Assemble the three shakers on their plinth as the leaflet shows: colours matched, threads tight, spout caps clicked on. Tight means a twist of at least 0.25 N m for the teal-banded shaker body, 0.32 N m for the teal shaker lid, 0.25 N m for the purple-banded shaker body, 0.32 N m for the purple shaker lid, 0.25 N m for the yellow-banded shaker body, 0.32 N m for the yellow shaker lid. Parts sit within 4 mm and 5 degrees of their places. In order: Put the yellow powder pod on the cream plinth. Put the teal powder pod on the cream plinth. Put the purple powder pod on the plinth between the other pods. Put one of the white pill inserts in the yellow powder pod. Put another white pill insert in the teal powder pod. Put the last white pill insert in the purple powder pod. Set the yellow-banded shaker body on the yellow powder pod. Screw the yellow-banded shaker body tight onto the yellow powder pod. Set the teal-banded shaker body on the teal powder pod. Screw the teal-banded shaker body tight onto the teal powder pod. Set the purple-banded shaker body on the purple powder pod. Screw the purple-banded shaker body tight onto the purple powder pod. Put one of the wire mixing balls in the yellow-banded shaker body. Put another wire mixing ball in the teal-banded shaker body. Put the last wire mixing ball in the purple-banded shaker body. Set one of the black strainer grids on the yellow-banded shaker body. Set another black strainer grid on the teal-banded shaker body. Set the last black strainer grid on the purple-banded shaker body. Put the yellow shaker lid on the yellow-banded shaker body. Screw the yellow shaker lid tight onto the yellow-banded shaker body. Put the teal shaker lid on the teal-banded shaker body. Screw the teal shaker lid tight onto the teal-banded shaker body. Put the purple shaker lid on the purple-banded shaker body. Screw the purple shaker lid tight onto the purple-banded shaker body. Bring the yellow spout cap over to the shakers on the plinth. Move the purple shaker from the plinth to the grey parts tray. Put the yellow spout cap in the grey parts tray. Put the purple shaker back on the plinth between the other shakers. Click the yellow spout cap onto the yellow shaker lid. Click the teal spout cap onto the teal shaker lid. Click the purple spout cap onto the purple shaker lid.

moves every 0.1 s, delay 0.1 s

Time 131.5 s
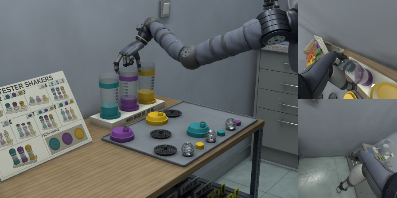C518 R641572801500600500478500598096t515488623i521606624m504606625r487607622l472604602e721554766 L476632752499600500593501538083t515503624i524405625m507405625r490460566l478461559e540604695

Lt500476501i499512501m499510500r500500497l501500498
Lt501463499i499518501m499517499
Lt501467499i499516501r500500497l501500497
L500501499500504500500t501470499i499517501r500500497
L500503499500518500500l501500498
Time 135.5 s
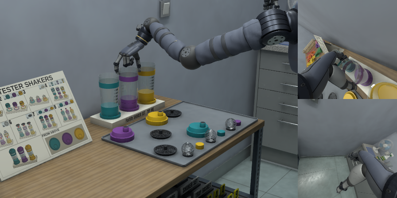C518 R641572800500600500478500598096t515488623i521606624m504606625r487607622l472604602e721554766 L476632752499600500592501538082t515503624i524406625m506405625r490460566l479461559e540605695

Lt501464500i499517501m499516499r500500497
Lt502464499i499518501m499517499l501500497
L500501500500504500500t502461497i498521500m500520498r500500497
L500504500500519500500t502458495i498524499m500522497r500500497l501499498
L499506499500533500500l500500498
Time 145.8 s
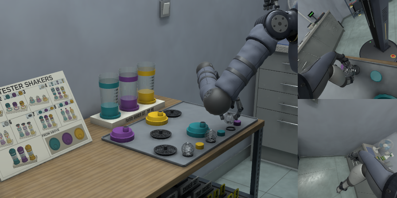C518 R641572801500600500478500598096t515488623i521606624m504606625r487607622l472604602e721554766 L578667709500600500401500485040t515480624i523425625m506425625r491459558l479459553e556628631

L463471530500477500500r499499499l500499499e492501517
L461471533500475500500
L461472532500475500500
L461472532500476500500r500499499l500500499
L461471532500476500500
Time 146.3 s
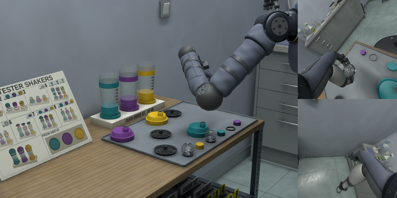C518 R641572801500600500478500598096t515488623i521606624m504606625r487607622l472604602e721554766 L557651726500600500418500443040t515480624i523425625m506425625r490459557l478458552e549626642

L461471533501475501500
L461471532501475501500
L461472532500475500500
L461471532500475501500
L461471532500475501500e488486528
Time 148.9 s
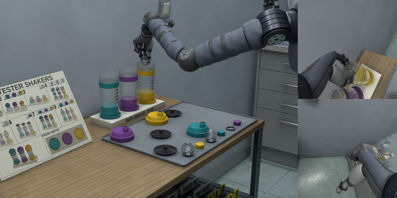C518 R641572801500600500478500598096t515488623i521606624m504606625r487607622l472604602e721553766 L495626777500600500538500408040t515480624i524425625m506425625r490457555l478459551e538606688

L500503500
L500503499
hold
L500500500
hold
hold
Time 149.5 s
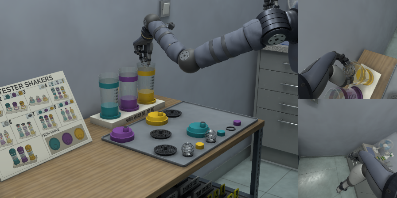C518 R641572801500600500478500598096t515488623i521606624m504606625r487607622l472604602e721553766 L495628777500600500538500408040t515480624i524425625m506425625r490457555l478459551e538606688

Lt501489498i499505499m500506499
Lt500496500i500502500m500502500
Lt500501500i500499500m500499500
Lt500502500i500498500m500498500
Lt500503500i500496500m500497500
Lt500504500i500496500m500496500
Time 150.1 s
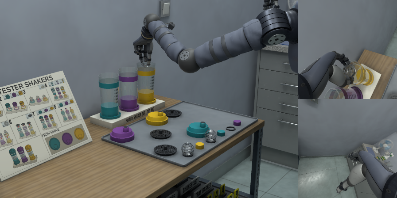C518 R641572801500600500478500598096t515488623i521606624m504606625r487607622l472604602e721553766 L495628777500600500538500408044t514482624i524424626m506423625r490457555l478459551e538606688

Lr500502504l500501504
Lr500501503l500501503
Lr500502507l501502506
Lr500501504l500500503
Lt501501500i499500500l500500503
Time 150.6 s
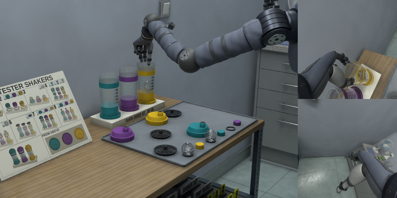C518 R641572801500600500478500598096t515488623i521606624m504606625r487607622l472604602e721553766 L495628777500600500538500408051t514486624i524420626m506419625r490459561l478460556e538606688

L501494499r500500502l500500502
L502488496500501500500r500500502
L509485484500506500500r500500502
L518487470500510499500t500503500i500497500m500497500r500500502l501500501
L525492458500514499500r500500502
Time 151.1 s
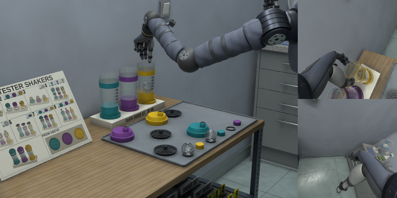C518 R641572801500600500478500598096t515488623i521606624m504606625r487607622l472604602e721554766 L498623772500600500533500406052t515487624i523420626m506419625r490460564l478460558e536607681

L529499451500516500500
L530509450500517500500l500501501e502516449
L529517452499517499500e509520453
L529522454499516499500
L529523454499516499500
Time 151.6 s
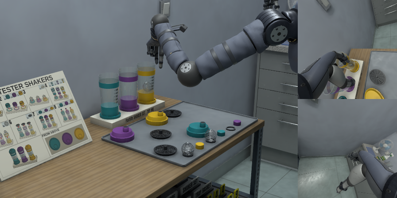C518 R641572801500600500478500598096t515488623i521606624m504606625r487607622l472604602e721554766 L515628745499600501501501400057t515489624i523417626m507417625r490460566l479461560e538616655

L528523453499516499500
L528522452499516499500
L529523452499516499500
L529523453499516499500
L528523453499516500500
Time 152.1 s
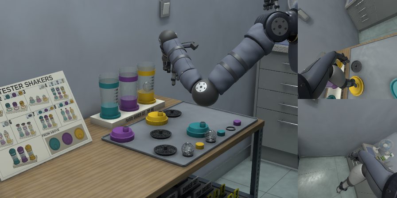C518 R641572801500600500478500598096t515488623i521606624m504606625r487607622l472604602e721554766 L529639722500600501475500403057t515489624i523417626m507417625r490460566l479461560e552626634

L528523453500516500500
L528523453500516499500e536509467
L528523453499516499500
L528523453499516499500
L528523453499516500500
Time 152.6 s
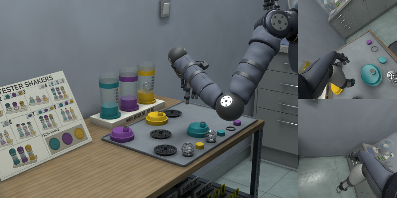C518 R641572801500600500478500598096t515488623i521606624m504606625r487607622l472604602e721554766 L544651696500600501447500415057t515489624i523417626m507417625r490460566l479461560e572629615

L528522453499516500500
L527521456499515499500
L520516467500511499500
L513510479500507500500
L506505490
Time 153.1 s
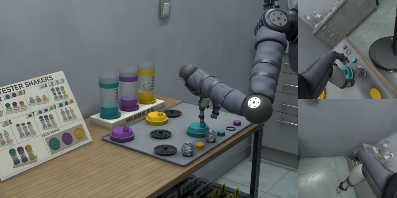C518 R641572800500600500478500598096t515488623i521606624m504606625r487607622l472604602e721554766 L557661675500600501428500431057t515489624i523417626m507417625r490460566l479461560e588625602

hold
hold
hold
L501507499
L501515498499501499500
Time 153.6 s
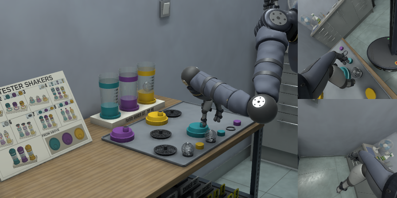C518 R641572801500600500478500598096t515488623i521606624m504606625r487607622l472604602e721554766 L558662673500600500427500432057t515489624i523417626m507417625r490460566l479461560e589625601

L501522499e506506504
L500525500500500500500
L500520500
L500513500t500496500i500504500m500504500
L500509500t500488500i500512500m500512500
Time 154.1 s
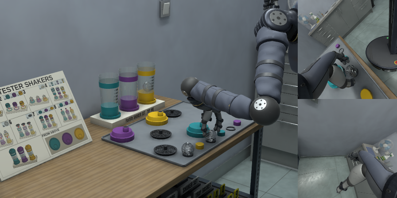C518 R641572801500600500478500598096t515488623i521606624m504606625r487607622l472604602e721553766 L558673673501600500426500433057t515489624i523417626m507417625r490460566l479461560e591627603

L500506500t500498500i500501500m500501500
L500503500t500493499i500503499m500503499r500500499l500499499
Lt500499500i500502500m500502500r499500500
Lt500493499i500507499m500507499r500500499
Lt501489498i500508499m500508498r500500497l501500497
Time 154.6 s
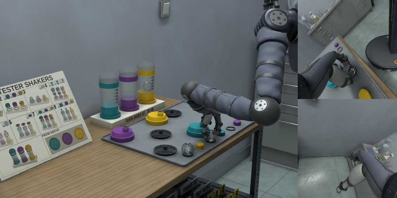C518 R641572801500600500478500598096t515488623i521606624m504606625r487607622l472604602e721553766 L558675673501600500426500432043t515482624i524424625m506424625r490460566l478460559e591627603

Lt501486497i499507499
Lt501485497i499507499m500507498r500500497l501499497
L500499500r500500497l501500498
L500493500t501486498i499508499l500500498
L500485500r500500497l500500498
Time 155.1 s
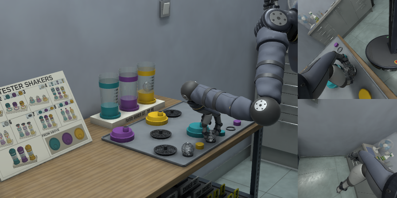C518 R641572801500600500478500598096t515488623i521606624m504606625r487607622l472604602e721553766 L558675673501600500426500432040t515481624i524426625m507425625r490460561l479460555e591627603

L500472501
L498462506500498501500r500499497l500499498
L490462521500492500500
L481469537500486500500
L474475546500483500500r500499499l500499498e465513530
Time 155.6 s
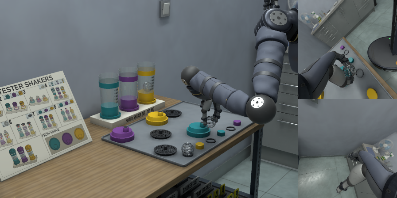C518 R641572800500600500478500598096t515488623i521606624m504606625r487607622l472604602e721553766 L554657682500600500434500425040t515481624i524426625m507425625r490459557l478459552e582627606

L470478548500482500500
L468478546501481500500
L467478543501480500500r499499499
L464477541501479500500
L461477539500479501500
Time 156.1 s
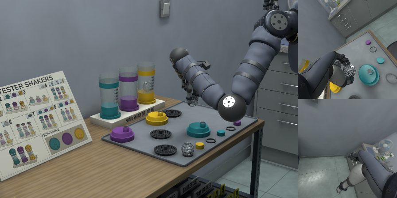C518 R641572801500600500478500598096t515488623i521606624m504606625r487607622l472604602e721554766 L538646704501600500462500408040t515481624i524426625m507425625r490458556l478458551e562629624

L458477536500479501500
L456477532500479500500
L453477528501478500500
L451476524501478501500
L449476520500479501500
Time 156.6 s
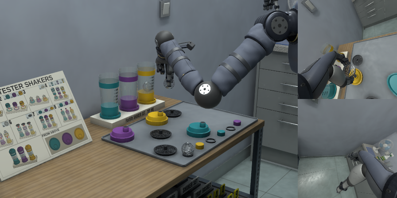C518 R641572801500600500478500598096t515488623i521606624m504606625r487607622l472604602e721554766 L511632723501600500505500400040t515481624i524426625m507425625r490458556l478458551e545620639

L448477516500479501500
L446478512500479501500
L445479509500479501500
L444480505500480501500
L444484501500480501500
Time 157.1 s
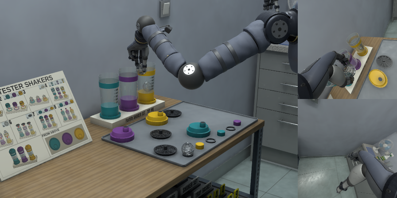C518 R641572801500600500478500598096t515488623i521606624m504606625r487607622l472604602e721554766 L485621729501600500540499408040t515481624i524426625m507425625r490458556l478458551e533605650

L443492498500481501500
L445501496500482501500
L458504495500486501500
L473504496500491502500
L487503498
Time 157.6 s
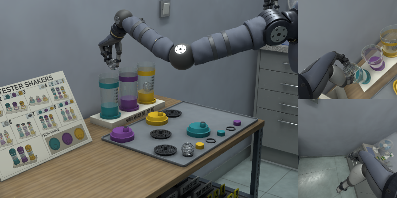C518 R641572801500600500478500598096t515488623i521606624m504606625r487607622l472604602e721554766 L458618728501600500566499425040t515481624i524426625m507425625r490458556l478458551e528593657

L496502499500499501500
hold
hold
hold
hold
L501509501
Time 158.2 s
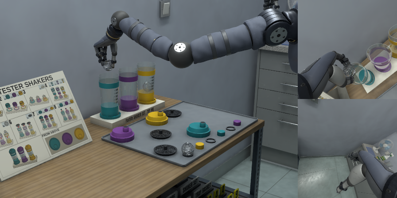C518 R641572801500600500478500598096t515488623i521606624m504606625r487607622l472604602e721554766 L456619728500600500567500426040t515481624i524426625m507425625r490458556l478458551e528594658

L501517501
L500517501
L500514500
L500510500
L500505500
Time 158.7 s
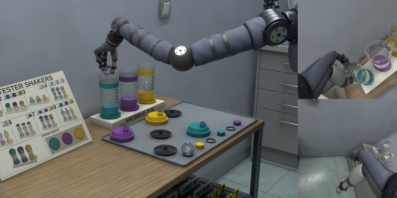C518 R641572801500600500478500598096t515488623i521606624m504606625r487607622l472604602e721554766 L456626728500600500567500426040t515481624i524426625m507425625r490458556l478458551e529597658

L501503500
L501503500
hold
hold
hold
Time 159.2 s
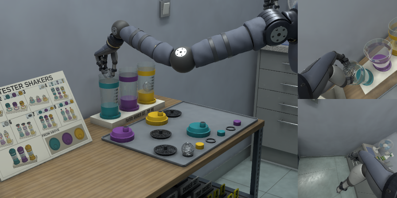C518 R641572801500600500478500598096t515488623i521606624m504606625r487607622l472604602e721554766 L456628728500600500567500426040t515481624i524426625m507425625r490458556l478458551e529598658

Lt500493499i500504500m500503500
Lt501500500i500501500m500501500
Lt500502500i500499500m500499500
Lt500503500i500497500m500497500
Lt500503500i500496500m500496500
Lt500504500i500495500m500496500
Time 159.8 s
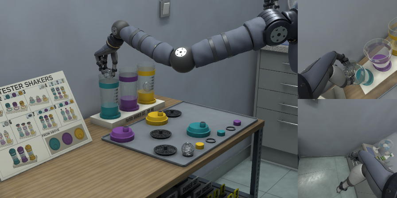C518 R641572801500600500478500598096t515488623i521606624m504606625r487607622l472604602e721554766 L456628728500600500567500426045t515484624i524424626m507423625r490458556l478458551e529598658

Lt500503500r500502503l500501501
Lt500501500r500502506l501502505
Lr500501505l500502504
Lr500500503l501501506
L501497499r500500502
